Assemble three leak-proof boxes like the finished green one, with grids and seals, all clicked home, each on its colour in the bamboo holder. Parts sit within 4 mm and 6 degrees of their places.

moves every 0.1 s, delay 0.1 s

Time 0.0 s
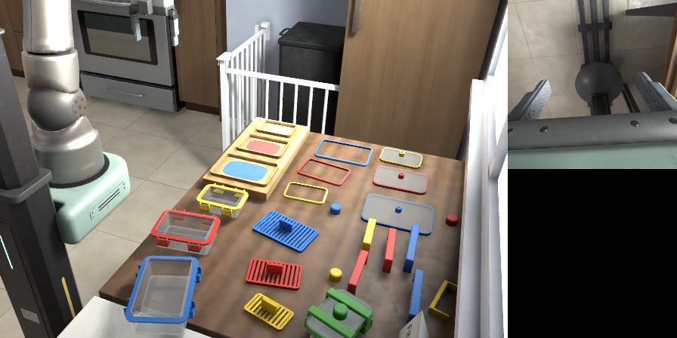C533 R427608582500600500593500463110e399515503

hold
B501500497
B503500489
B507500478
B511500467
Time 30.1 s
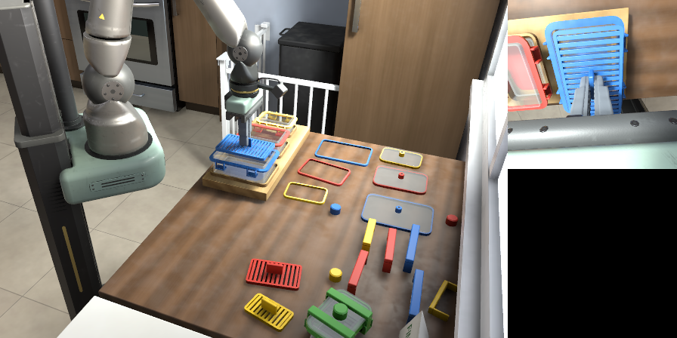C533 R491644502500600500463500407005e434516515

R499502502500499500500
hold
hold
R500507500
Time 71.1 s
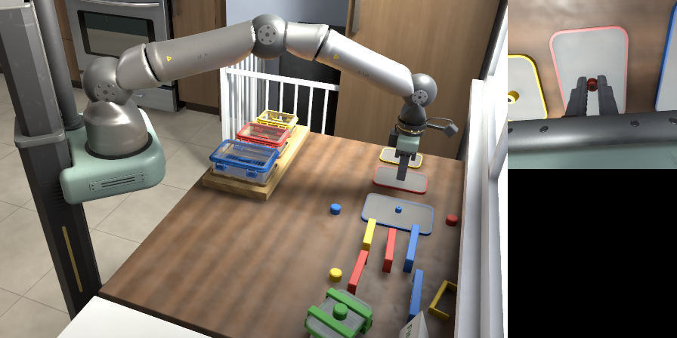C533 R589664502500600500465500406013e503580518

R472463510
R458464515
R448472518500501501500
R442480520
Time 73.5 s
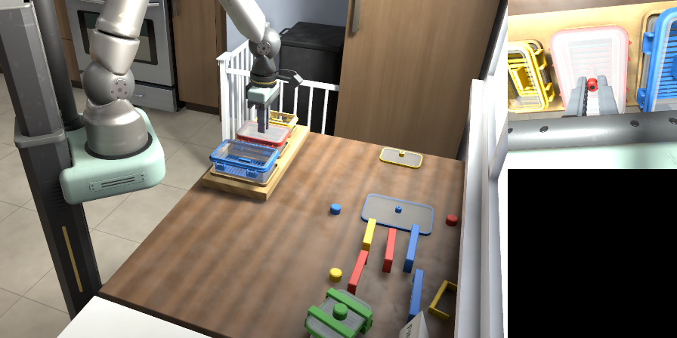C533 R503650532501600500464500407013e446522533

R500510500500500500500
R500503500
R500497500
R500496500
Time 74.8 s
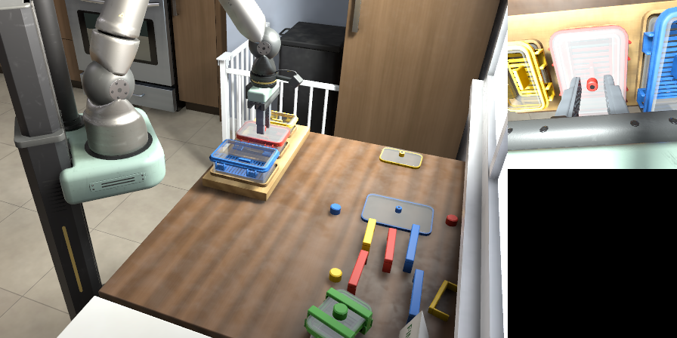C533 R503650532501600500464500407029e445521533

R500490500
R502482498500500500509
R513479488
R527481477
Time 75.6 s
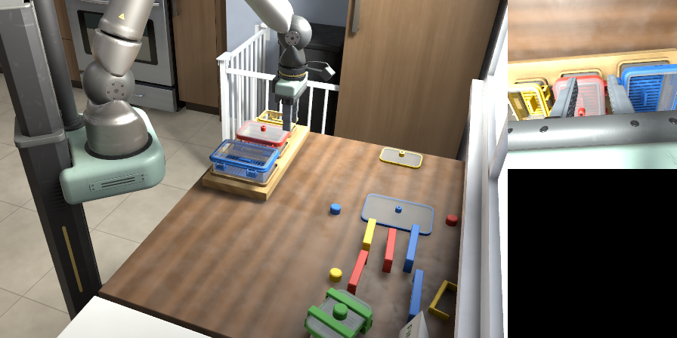C533 R525639513500600500464500407038e455525528

R547502460
R548504460
R548506459
R547508460
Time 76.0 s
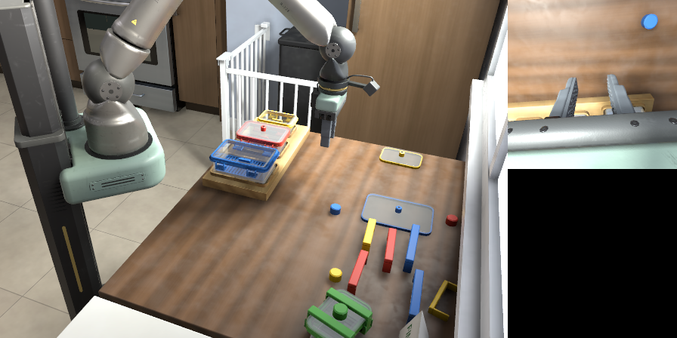C533 R546641495500600500464500407038e473536524

R547510461
R547513461
R546517461500499500500
R544522463
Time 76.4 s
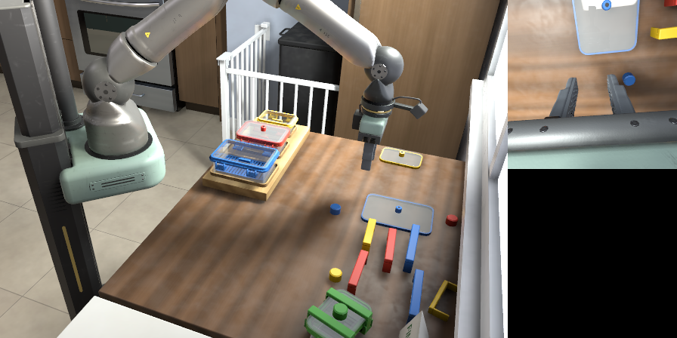C533 R567647478499600500464500407038e491554512

R536527470
R527529478
R516525488
R507518495
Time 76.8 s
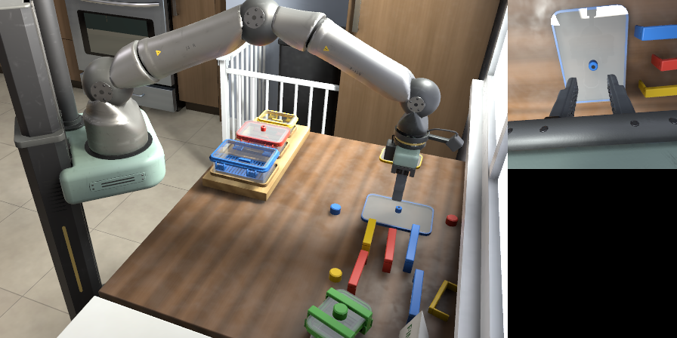C533 R579659467499600500465500406038e500573502

R502508499
hold
R500501501
hold
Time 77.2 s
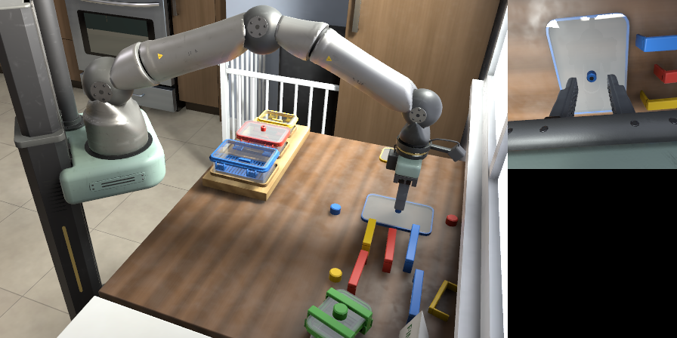C533 R579661467500600500464500407038e501574502

hold
hold
R500507500
R500514500
R500515500
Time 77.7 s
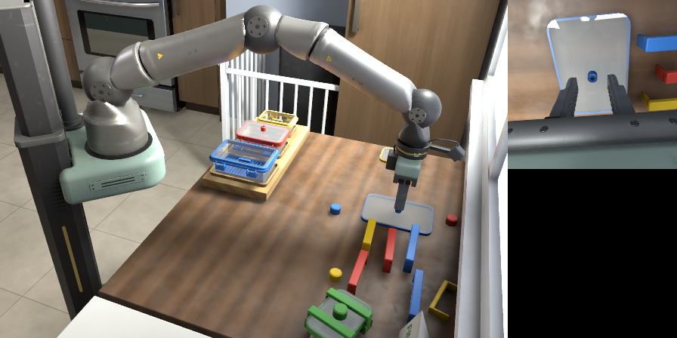C533 R579662467500600500464500407038e501575502

R500511500
R500506500
hold
hold
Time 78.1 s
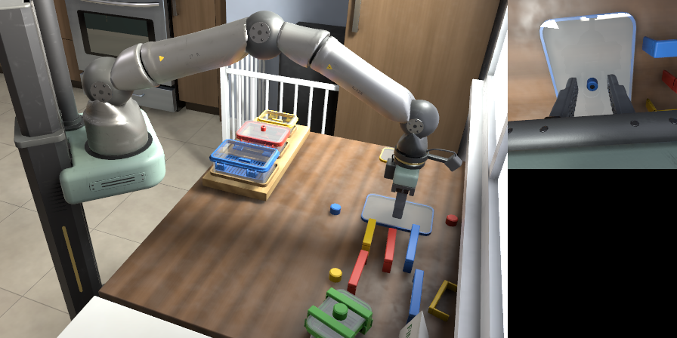C533 R579667467500600500464500407038e502577502

R500500501500500500462
hold
R500500500
hold
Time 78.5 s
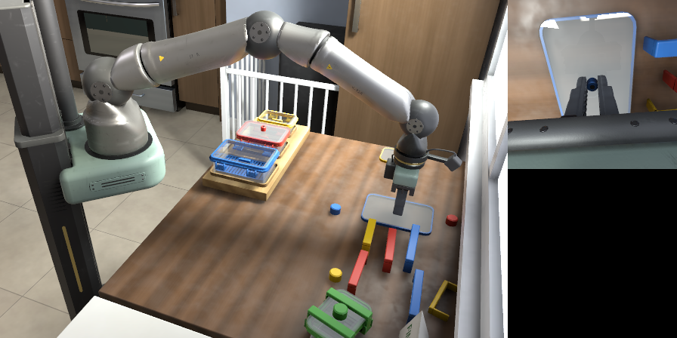C533 R579667467500600500464500407013e502577502

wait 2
R500489500
R499475500
R496459502
R492447504e487469509
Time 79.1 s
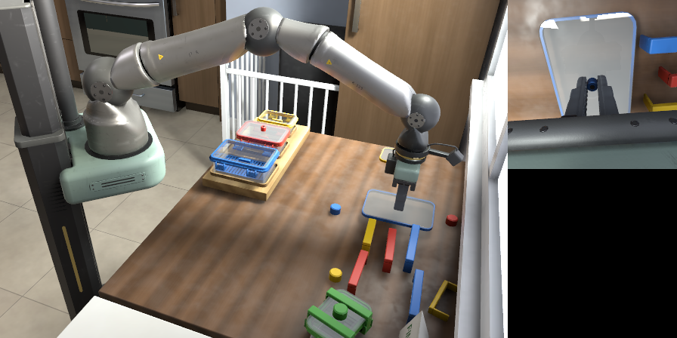C533 R579659467500600500464500407013e499571502

R482441507e480459514
R471442511e473451517
R459451515
R450462520
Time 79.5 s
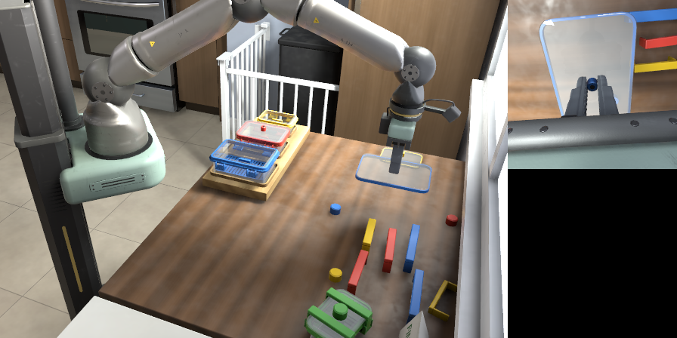C533 R569634471501600500464500407013e487549510

R443475523500501501500
R438486525
R436496525
R436504525
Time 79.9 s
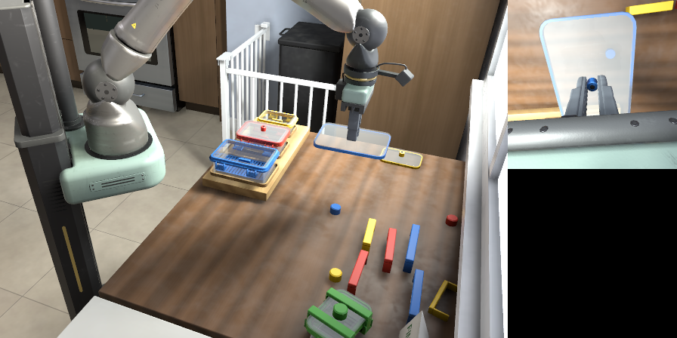C533 R543625481501600500464500407013e465529518

R437511525
R438516525
R439520524
R441523523
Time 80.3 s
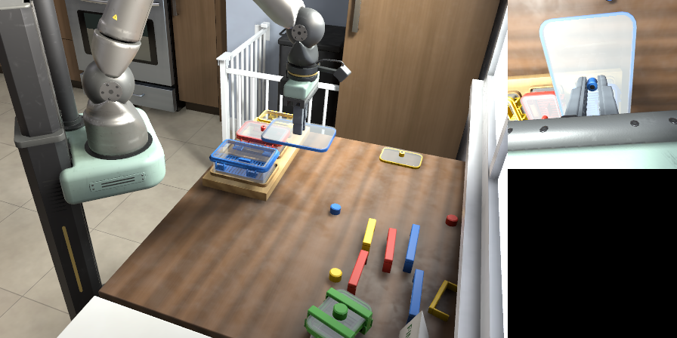C533 R516630493500600500464500407013e444519518

R447525522
R455525518
R470521512
R483515507500501500500
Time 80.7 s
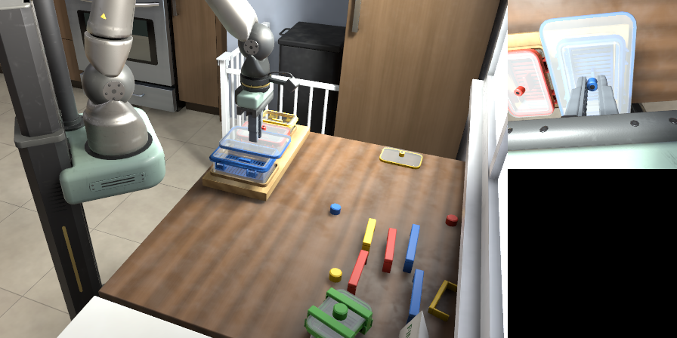C533 R494641501500600500464500407013e434516516

R493508503
hold
R500500500
hold
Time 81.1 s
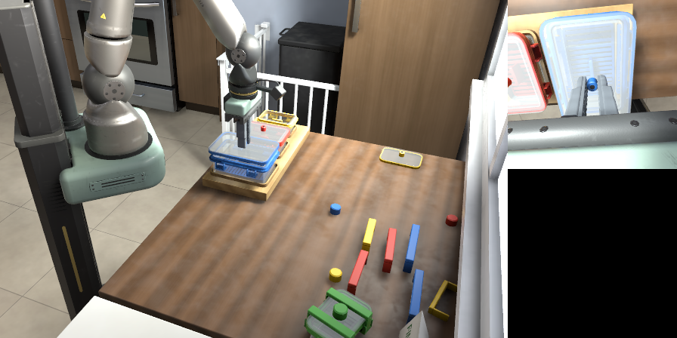C533 R491644502500600500463500407013e435516517

R500501500
R501507500
R501513500
R501515500
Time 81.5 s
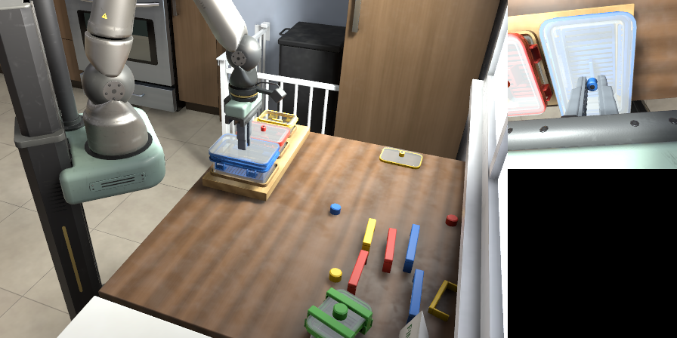C533 R491647502500600500463500407013e438517518

R500513499
R500510500
R500509500
R500503500
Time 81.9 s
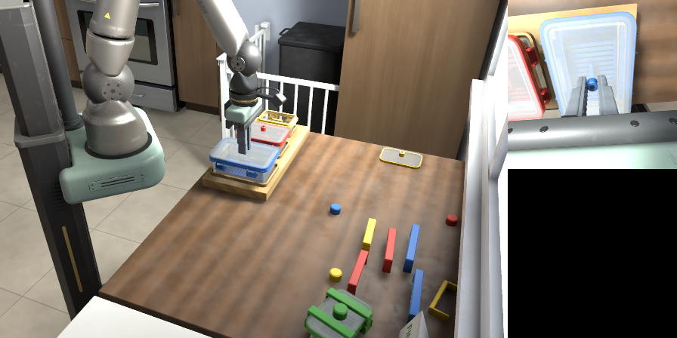C533 R491649502500600500463500407013e440517518

R500497500
R500495500
hold
hold
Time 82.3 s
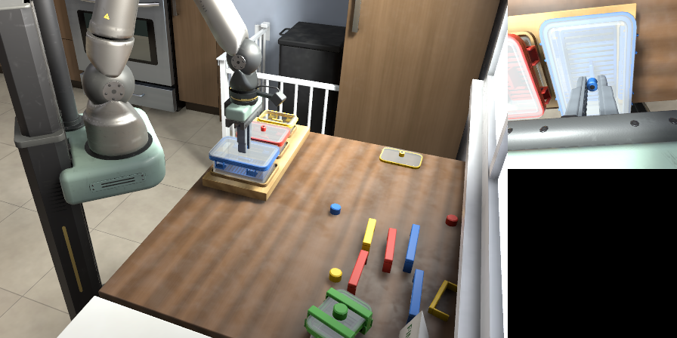C533 R491648502500600500463500407013e438517518

hold
R500501500
R501503500500500500515
R501503500
R500501500
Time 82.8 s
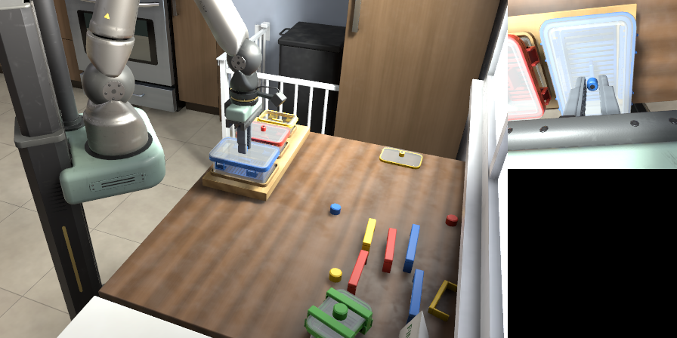C533 R491648502500600500463500407028e440517518

hold
R500498500
R500489500
R503480501500500500510
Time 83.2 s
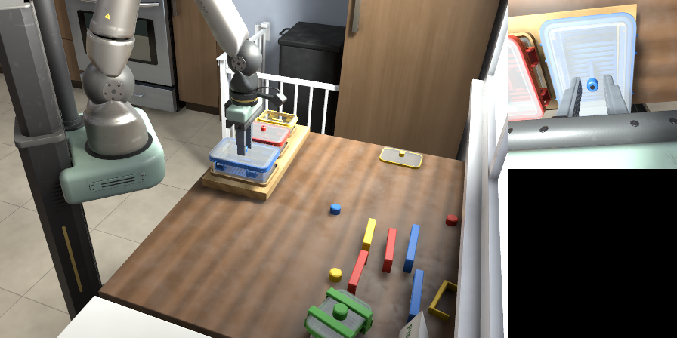C533 R491648502500600500463500407028e437516518

R520479505500498499500
R540482510500497499500
R555488513500497498500
R562494514499496497500e537515521
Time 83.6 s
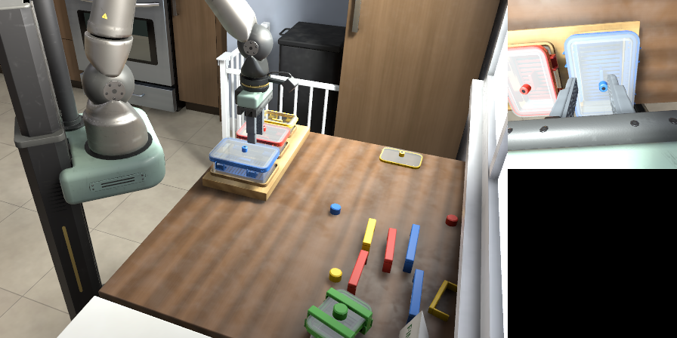C533 R504639505502600500465500406038e441518520

R564499516499496497500e541519522
R564501517500496497500e541521518
R565502515500496496500
R566504515499496496500
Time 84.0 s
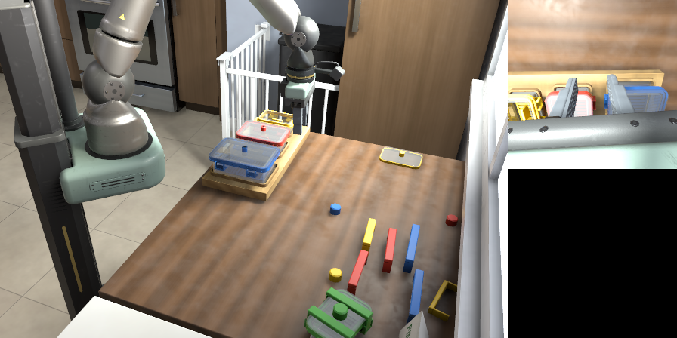C533 R528638511505600499471500404038e455525527

R565506516499496496500
R565508516499496496500
R564510515499496496500
R564514515500496496500
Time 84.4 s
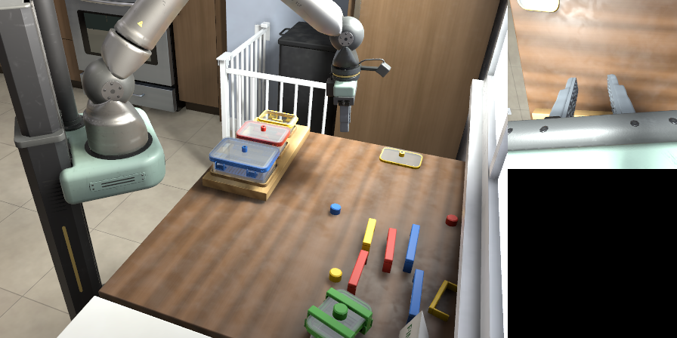C533 R561641520511599498477500403038e478543533

R563518514500496496500
R560522514499496496500
R551528512499497497500
R540531509500498497500
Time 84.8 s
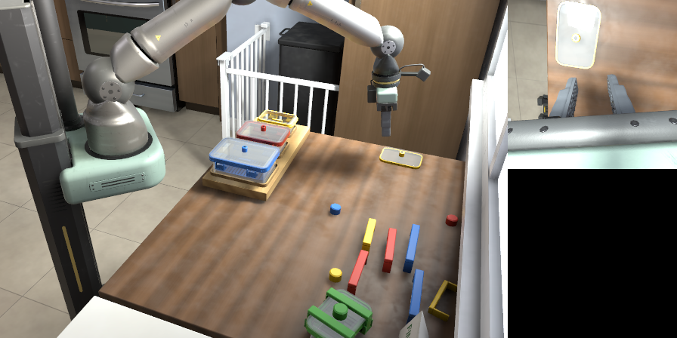C533 R588649526515599497483500401038e495566532

R524527504500499497500
R510520501
R503510500
hold
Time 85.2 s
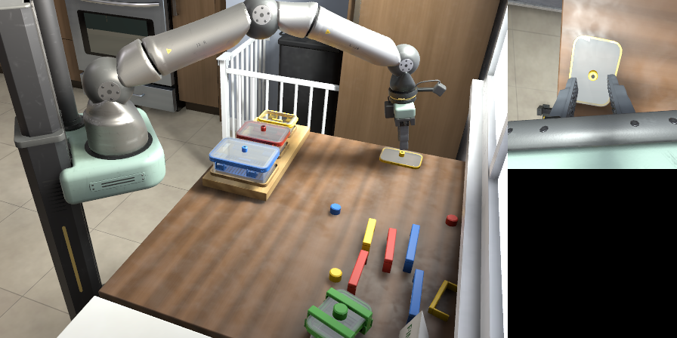C533 R596659528517599497485500401038e500576531

hold
hold
R500508500
R500514500
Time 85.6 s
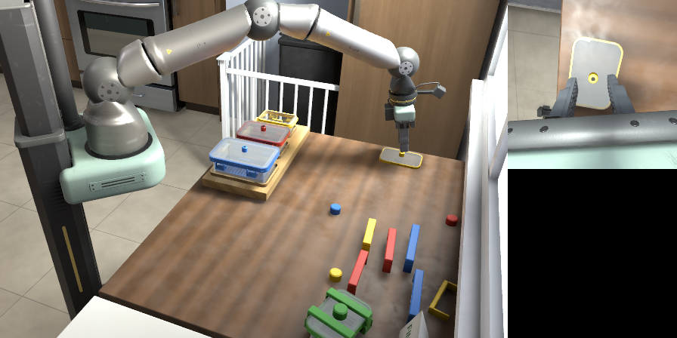C533 R597660528518598497485500401038e500577531

R501515499
R501512499
R501507500
hold
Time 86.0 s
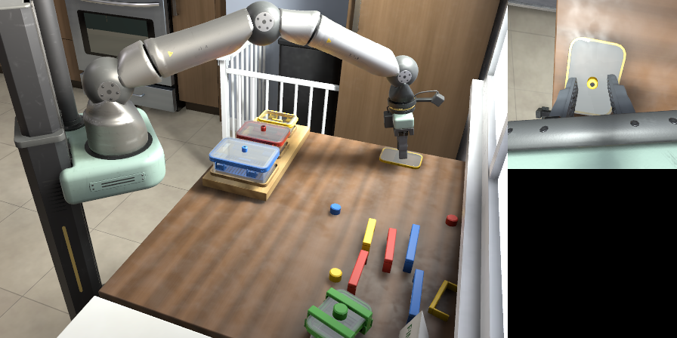C533 R597666528517598497485500401038e501580531

hold
R500500500500500500462
hold
hold
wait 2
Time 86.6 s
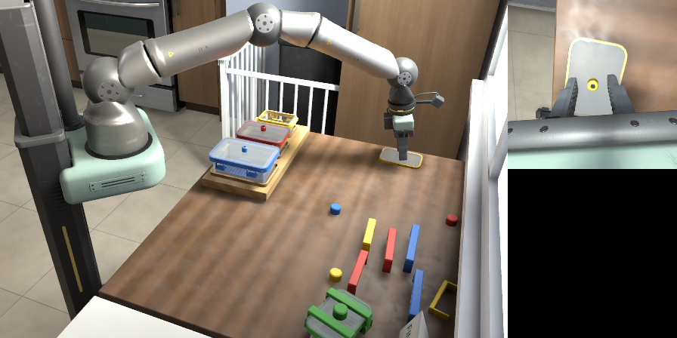C533 R597666528517598497485500401029e501580531

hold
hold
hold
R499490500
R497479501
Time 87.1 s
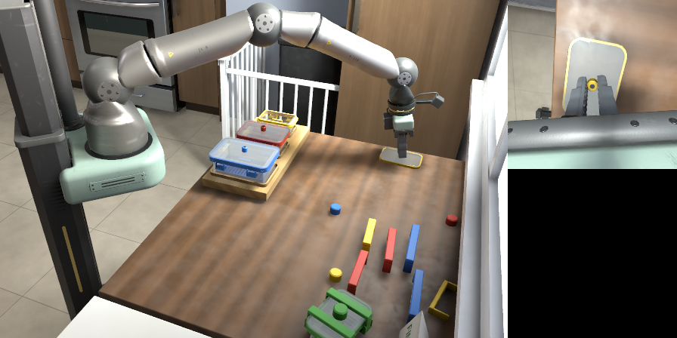C533 R597665528517598497485500401013e501579531

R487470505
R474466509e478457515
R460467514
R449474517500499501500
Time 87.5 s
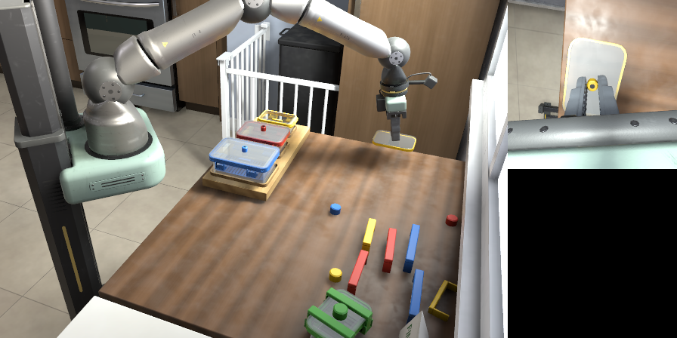C533 R589653531518598498485500401014e495567535

R444481519
R443485520
R442489520499499501500
R441492519
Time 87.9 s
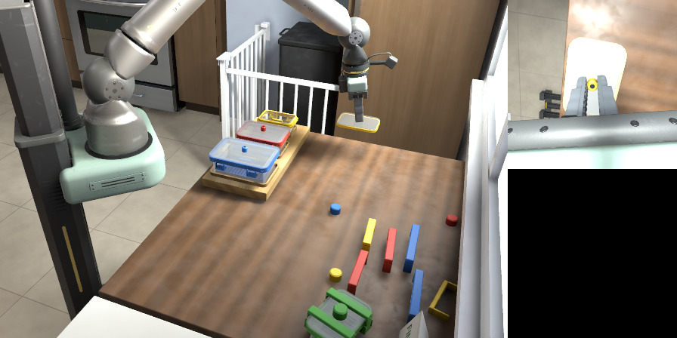C533 R561644541518598498487500401013e472541542

R441495520
R441497521
R441500521500499501500
R442502520
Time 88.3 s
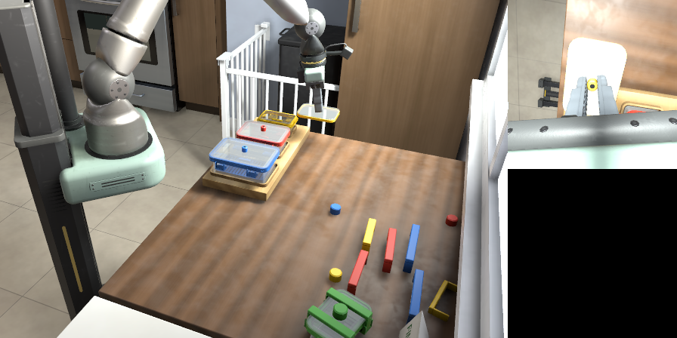C533 R538643549518598498487500401013e458531543

R449505517
R457507515500500500500
R471509511
R484508506
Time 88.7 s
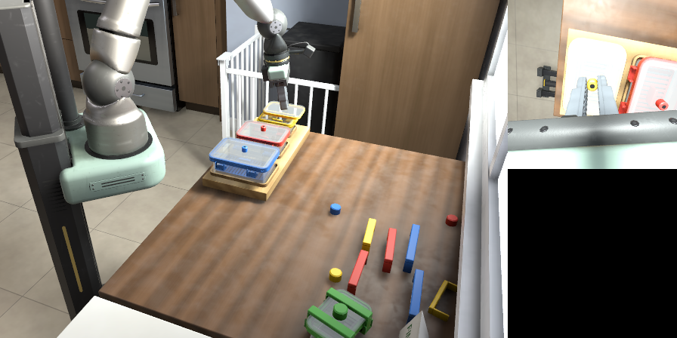C533 R515646556518598498488500401013e443524544

R494505502
R498502500
hold
hold
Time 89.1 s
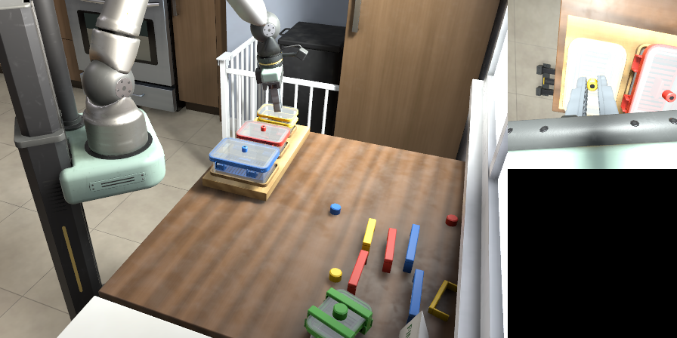C533 R514647557518598498488500401013e442524544

R501506500
R501513500500500501500
R501516501
R500514500
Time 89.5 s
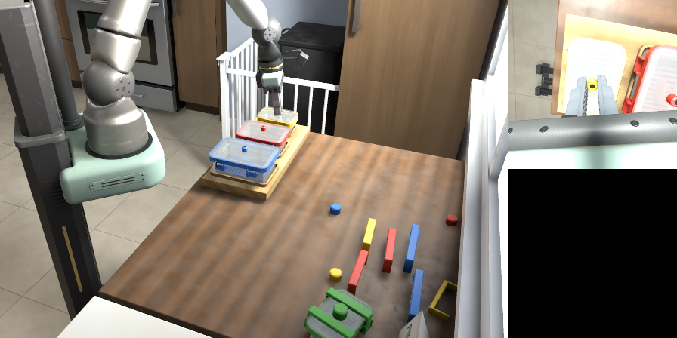C533 R514651557516599498488500401013e444525545

R500511500
R500509500
R500503500
R500497500
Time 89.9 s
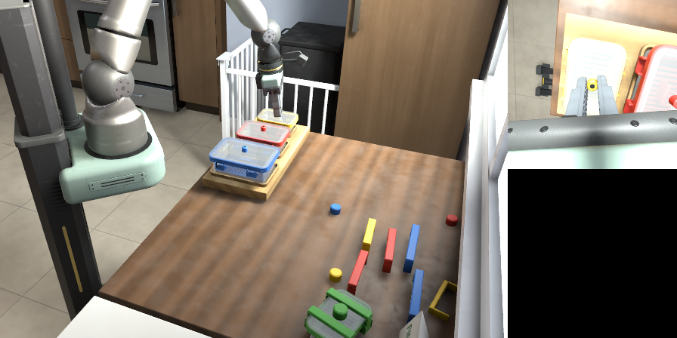C533 R514651557517599498488500401013e445526546

R500496500
hold
hold
R500499500
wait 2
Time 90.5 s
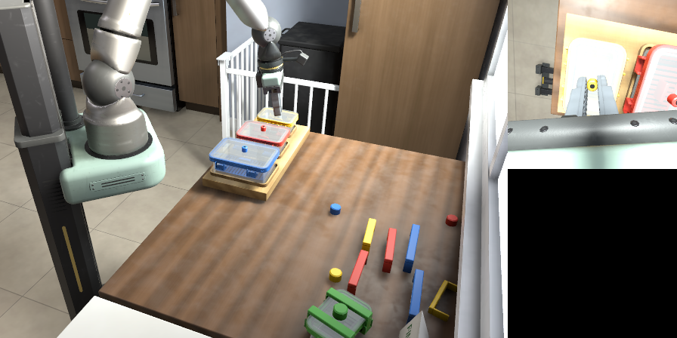C533 R514650557517599498488500401013e445525545

hold
R499502500
R499504499500500500516
hold
hold
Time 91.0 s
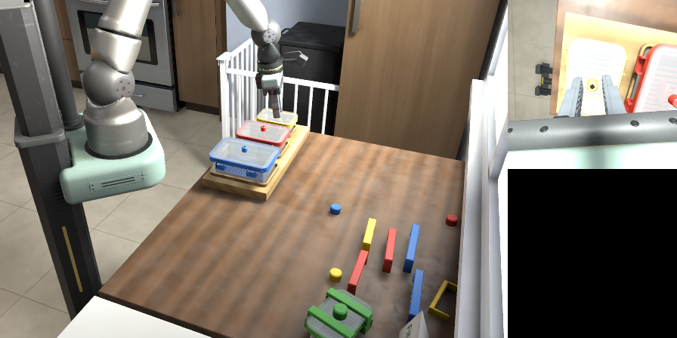C533 R514651557517599498488500401029e445525545

hold
R499498500
R499489500
R499480497500499500500
R504479479499494501500e491491484
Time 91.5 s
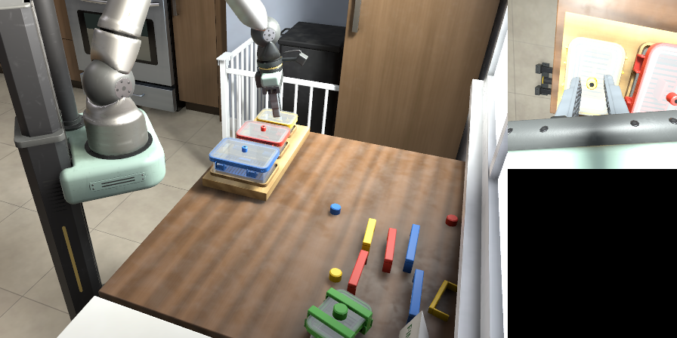C533 R513648556517599498488500401029e442523543

R510483458498489502512
R514489443498486502500
R515494437498484502500
R515497435498483503500
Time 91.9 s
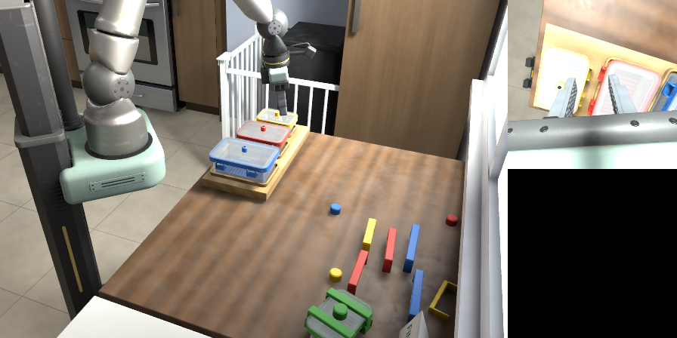C533 R518641537515599498506498400041e444521531

R516498436498483503500
R516499435498483502500
R516501435498483502500
R515502435498483503500
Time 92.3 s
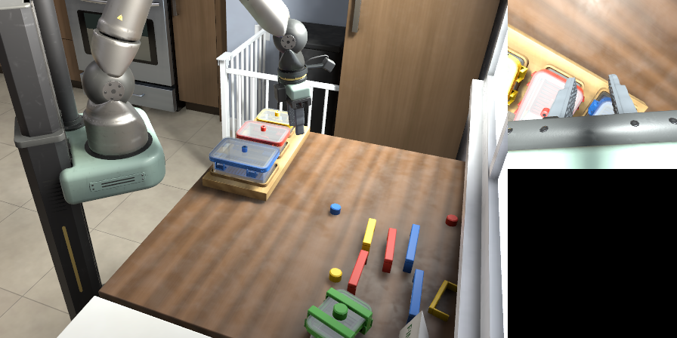C533 R525640508511599499532496405041e453523520

R515502435498483502500
R516502435498483502500
R516503435499483502500e526516473
R516505435499483502500
